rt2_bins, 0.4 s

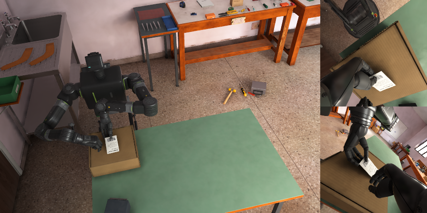R 480 -77 144, -1 14 -99, -6 99 14, 4, tips 15 38 124, 21 56 125, 4 56 125, -13 57 121, -28 59 109. L 411 14 133, 86 6 -50, 49 12 86, 0, tips 13 -45 122, 17 -54 126, 4 -57 126, -13 -65 122, -27 -67 109. Base. Camera 1657 236 1499, -73 7 -68, 17 98 -8

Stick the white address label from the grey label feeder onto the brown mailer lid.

0 128 130 127 128 128 128 246 128 128 128 128 128 128 128 128 128 128 128 128 128 128 128 127 128 126 128 128 128 255 128 128 128 128 128 128 128 128 128 128 128 128 128 128 128 128 128 128
